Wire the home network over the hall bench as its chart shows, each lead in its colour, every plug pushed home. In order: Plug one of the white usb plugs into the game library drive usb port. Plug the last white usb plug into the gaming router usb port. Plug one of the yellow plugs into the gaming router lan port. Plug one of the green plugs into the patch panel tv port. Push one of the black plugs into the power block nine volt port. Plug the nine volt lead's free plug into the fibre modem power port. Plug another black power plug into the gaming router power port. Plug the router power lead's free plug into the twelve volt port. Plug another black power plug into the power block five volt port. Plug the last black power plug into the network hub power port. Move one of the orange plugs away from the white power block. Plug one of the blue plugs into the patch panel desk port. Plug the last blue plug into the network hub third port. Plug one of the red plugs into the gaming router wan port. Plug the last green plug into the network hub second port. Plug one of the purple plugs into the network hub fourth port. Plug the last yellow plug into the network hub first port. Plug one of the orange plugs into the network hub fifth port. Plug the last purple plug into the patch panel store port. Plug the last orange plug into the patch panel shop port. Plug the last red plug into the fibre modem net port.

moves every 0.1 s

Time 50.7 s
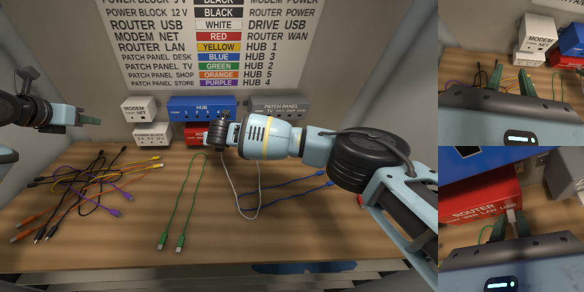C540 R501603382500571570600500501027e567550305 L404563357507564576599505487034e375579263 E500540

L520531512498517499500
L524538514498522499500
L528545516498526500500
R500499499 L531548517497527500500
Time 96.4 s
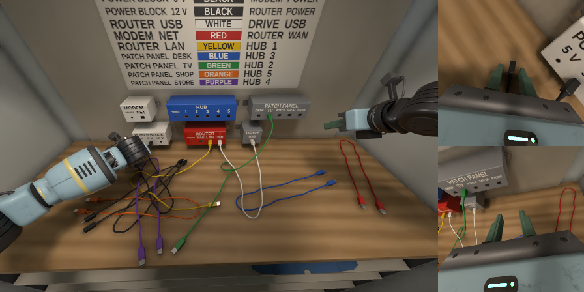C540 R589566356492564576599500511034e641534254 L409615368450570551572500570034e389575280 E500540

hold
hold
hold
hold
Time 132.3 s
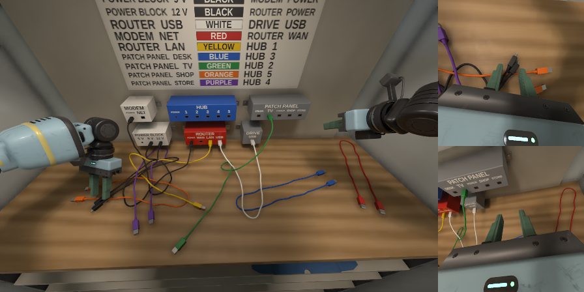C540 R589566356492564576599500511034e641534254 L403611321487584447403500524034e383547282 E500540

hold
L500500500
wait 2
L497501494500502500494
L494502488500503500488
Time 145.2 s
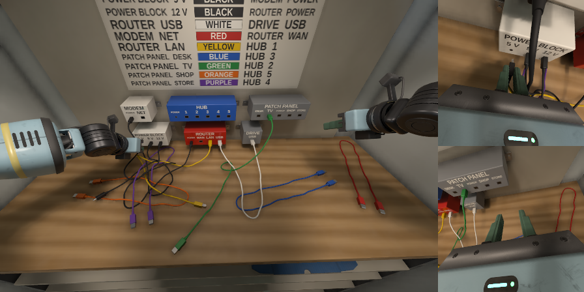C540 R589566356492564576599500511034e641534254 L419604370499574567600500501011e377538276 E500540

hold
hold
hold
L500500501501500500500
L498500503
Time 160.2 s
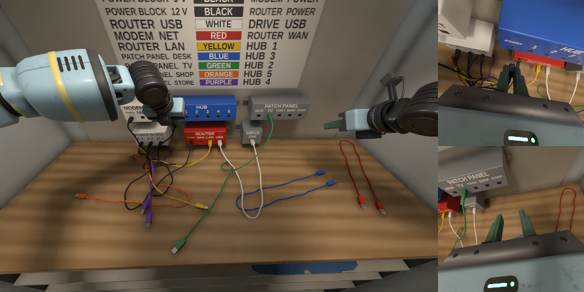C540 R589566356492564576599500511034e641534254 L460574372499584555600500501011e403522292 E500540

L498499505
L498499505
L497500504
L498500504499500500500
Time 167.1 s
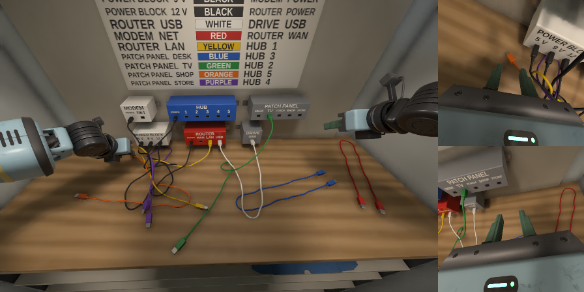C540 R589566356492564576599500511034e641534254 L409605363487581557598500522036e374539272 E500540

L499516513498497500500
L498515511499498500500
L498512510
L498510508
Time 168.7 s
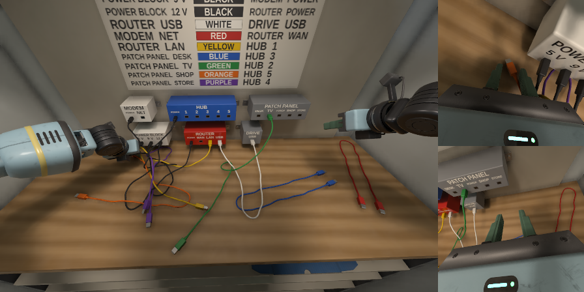C540 R589566356492564576599500511034e641534254 L407614372484582555596500528036e381544280 E500540

L499503505500497500500
L499503505500497500500
L499502504
hold
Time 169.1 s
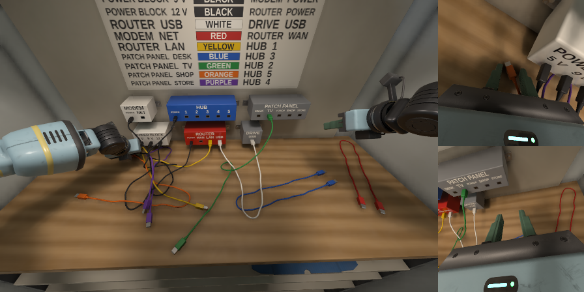C540 R589566356492564576599500511034e641534254 L407615374482582554595500532036e383545282 E500540

hold
L501500500500500500464
hold
hold
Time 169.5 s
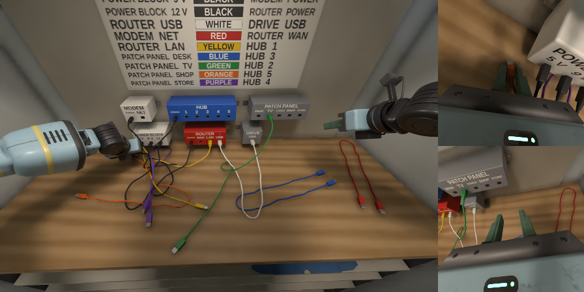C540 R589566356492564576599500511034e641534254 L407615375482582555595500532019e383545282 E500540

hold
hold
hold
L497499499500497500500
L494497498501494501500
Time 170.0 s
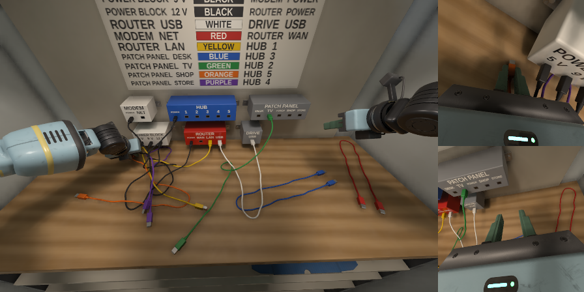C540 R589566356492564576599500511034e641534254 L407615374481582554594500533014e383545282 E500540

L492494497501492501500
L490493495501489501500e500493500
L486493493502486501500
L484493492502485501500
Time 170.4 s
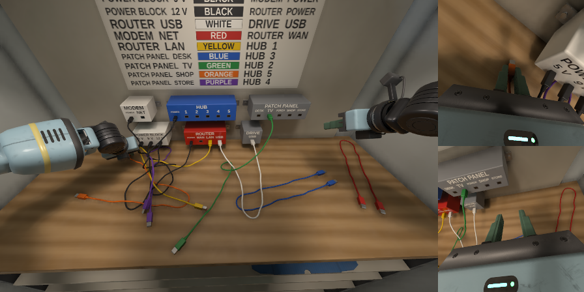C540 R589566356492564576599500511034e641534254 L403613373473581553589500545014e382543281 E500540

L482495491502484501500
L481498489502484502500
L480501488502484502500
L480501488502484503500
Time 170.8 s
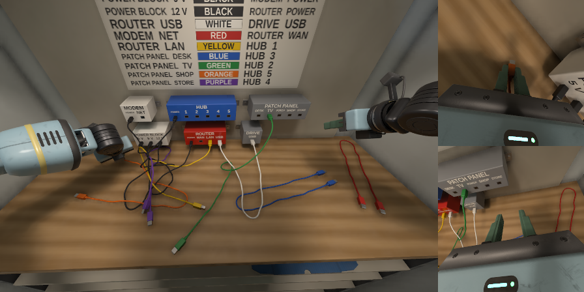C540 R588566356492564576599500511034e641534254 L395611367458578547574500567014e381543280 E500540

L481501488502485503500
L483502489502487503500
L485503491502488502500e501500501
L488505492502490503500
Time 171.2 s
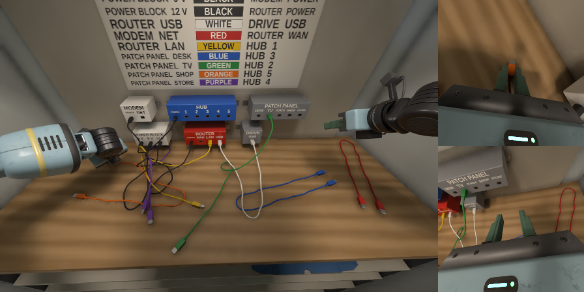C540 R589566356492564576599500511034e641534254 L388611363447575540561500579014e381544280 E500540

L491506493502492503500
L492507494502493502500
L494506495501495502500
L496505497500497502500
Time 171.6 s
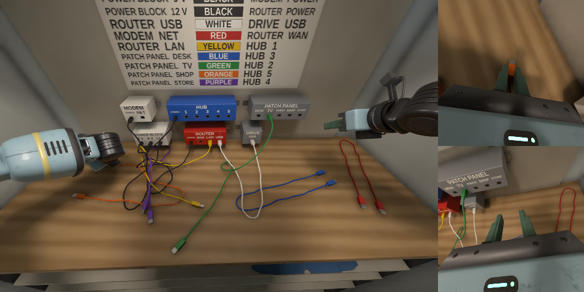C540 R589566356492564576599500511034e641534254 L384614360440571536550500586014e381545280 E500540

L498503499500498501500
hold
hold
R500505499500506500466 L499500500500500500520
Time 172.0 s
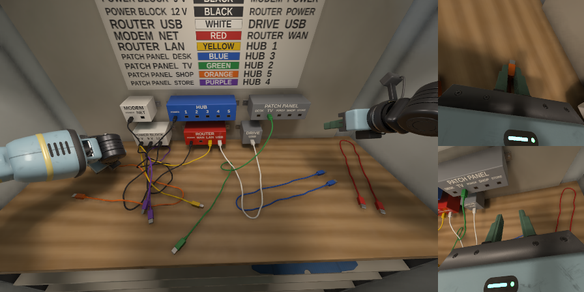C540 R589566356492564576599500511034e641534254 L384615360438571534549500587014e382546281 E500540

R501512498499513500500
R501520498498519500500
R502523497498524500500
R502523495498528500500
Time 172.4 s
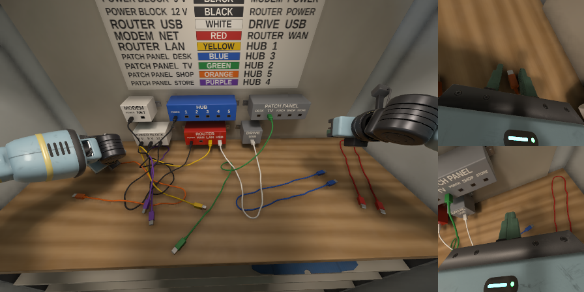C540 R589572355508566575599500489000e638535260 L384615360438571534549500587034e382546281 E500540

R502521494498531501500e480495532 L501499500
R502518493498532501500 L502489498
R502517492498532501500 L505478497
R502521491498532501500 L512466494
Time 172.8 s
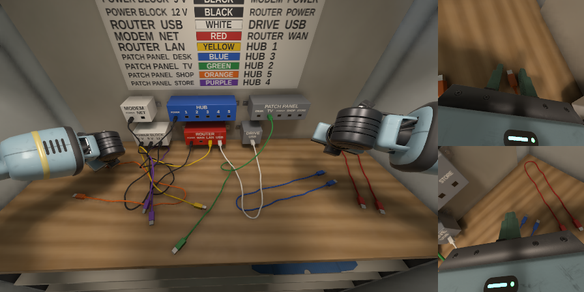C540 R590581352542568560581500442000e629534274 L385610359438571534549500587034e381544280 E500540

R501527491498532501500 L519457489500501500500e496479495
R501539492498531501500 L526453485500502500500e498476496
R502548492498529501500 L529452484500504501500e498477495
R506548495499523501500e483522516 L524447489500511501500e494478488
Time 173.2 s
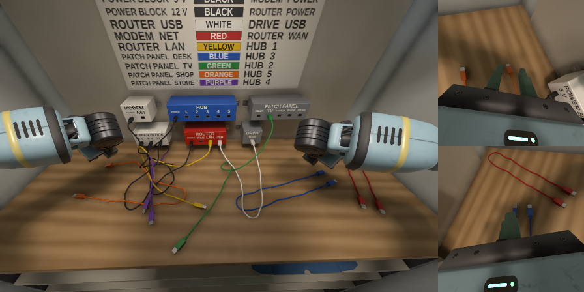C540 R591597349563570533547499412000e617541286 L395591353439570537552500586034e380534278 E500540

R511540500500515501534e490518508 L516444495501519501500e487479480
R514528503500507501500e498512501 L509452500502526502500e481485474
R514519504 L505466503502529502500e479494471
R508510503 L504481504502531502500e477502468
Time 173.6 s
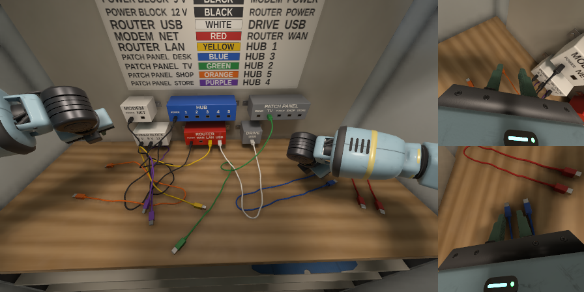C540 R596610350567571524534500406032e615547288 L400571353455569557578500562034e372528267 E500540

L505490504502531502500
L505494503502531501500
L505494502502531501500
L505493501503527501500
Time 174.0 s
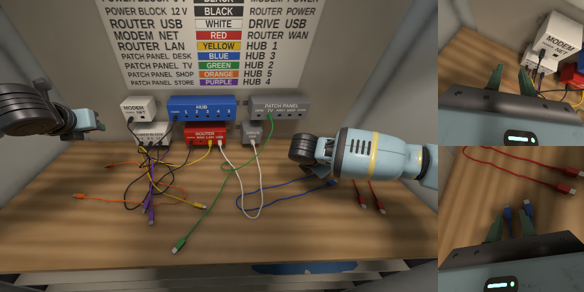C540 R597611350566571524535500406034e615547288 L403568354480567572597500526034e364532254 E500540

L505493501503523500500
L504494501501518500500
L502495501501512500500
L501497500501506500500
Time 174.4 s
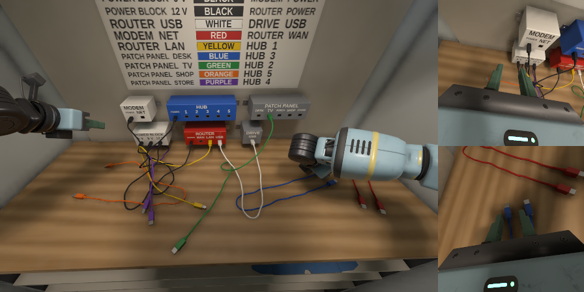C540 R597611350566571524535500406034e615547288 L405565354505564576600500493034e361534248 E500540

L500500500500502500500
L500500500
hold
R501501501
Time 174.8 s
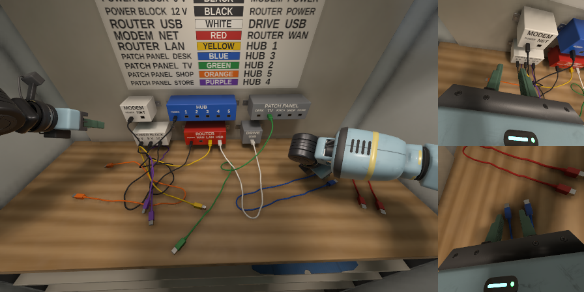C540 R597611350566571524535500406034e615547288 L405565354506564576600500491034e361535248 E500540

R505505505501501500500
R510510509501503500500
R510513509
R507512507500501500500
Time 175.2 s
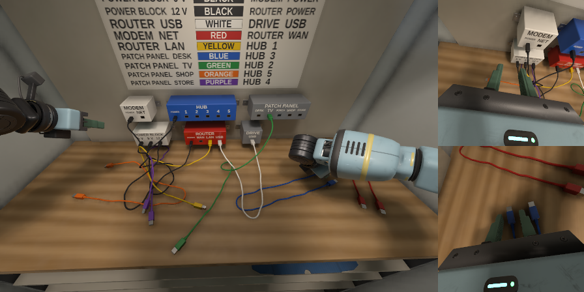C540 R600615353567571523532500405034e614549288 L405565354506564576600500491034e361535248 E500540

R505510503
R503508501
hold
hold
hold
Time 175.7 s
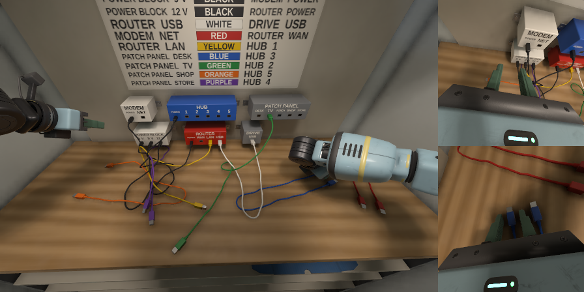C540 R602617354567570523532500405034e614551289 L405565354506564576600500491034e361535248 E500540

R499502500
R498501500
hold
hold
hold
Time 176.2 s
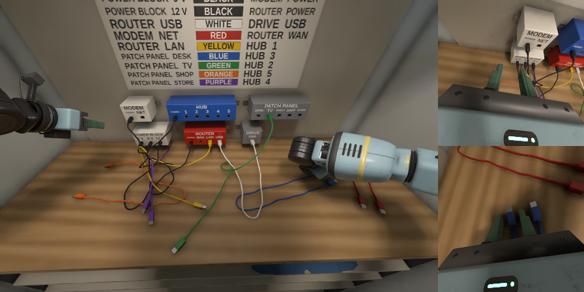C540 R601617353567570523532500405034e614551289 L405565354506564576600500491034e361535248 E500540

R498501499500500501466
R498502499
hold
hold
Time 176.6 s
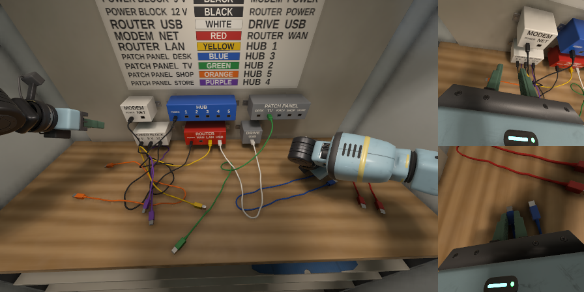C540 R601617353567570522531500405014e614551289 L405565354506564576600500491034e361535248 E500540

hold
hold
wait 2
R494492499
R488481497e498489502
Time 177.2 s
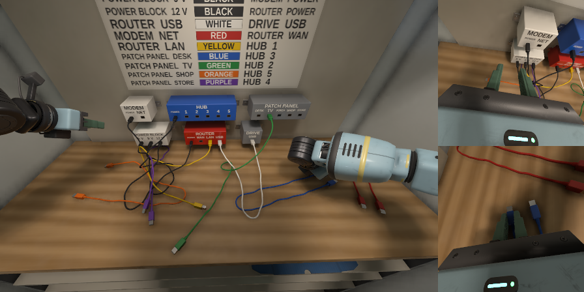C540 R600616353567571522532500405014e614551289 L405565354506564576600500491034e361535248 E500540

R481467495e497482503
R475460492e494481505
R468457489e491477506
R464455489500499499500e484463508
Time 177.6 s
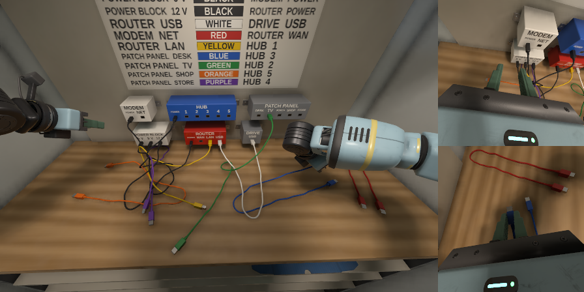C540 R591602350567571523532501405014e612542290 L405565354506564576600500491034e361535248 E500540

R463453493500495499500e479450507
R464451497499490500500e480446502
R467450504499482500500e486452495
R469451510500476500500e493464492
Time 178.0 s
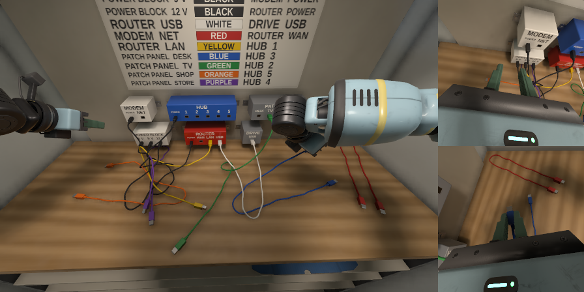C540 R574579348563570533547500411014e604521291 L405565354506564576600500491034e361535248 E500540

R469463514500472500500e499478492
R466476516500470500500e501487494
R465488516500469500500e504501498
R464494515501468500500e506506499
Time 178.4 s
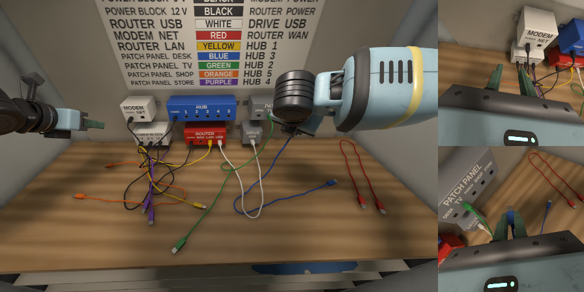C540 R562568354546570554576500435014e604515289 L405565354506564576600500491034e361535248 E500540

R465498514501469500500e506503498
R465498513500470501500
R467499513500471501500
R471501514500474500500
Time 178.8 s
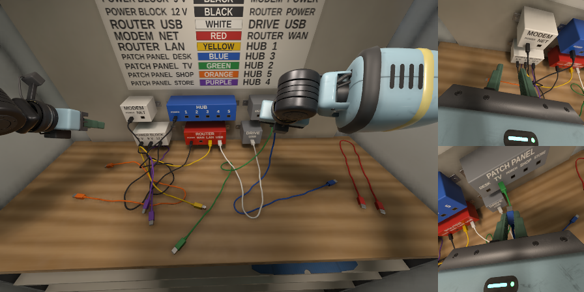C540 R546567360518571569597500475014e606517289 L405565354506564576600500491034e361535248 E500540

R479507520500481500500
R486513525500488501500
R493516525500494501500e491508508
R498515521e491506507
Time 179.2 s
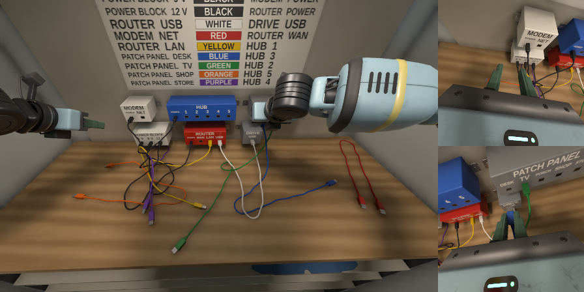C540 R538570368500571571600500500014e603521291 L405565354506564576600500492034e361535248 E500540

R500511516
R500509511
R501504506
R501502502
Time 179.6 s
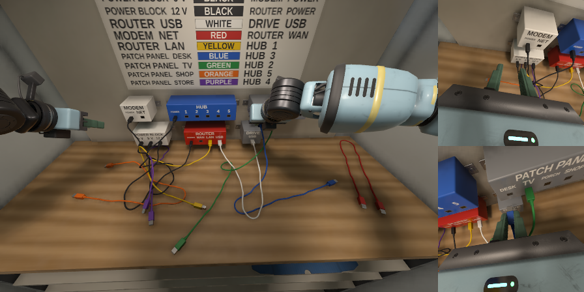C540 R538575375499571571600500501014e601524293 L405565354506564576600500491034e361535248 E500540

hold
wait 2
R500499501
R501498503
R502498504
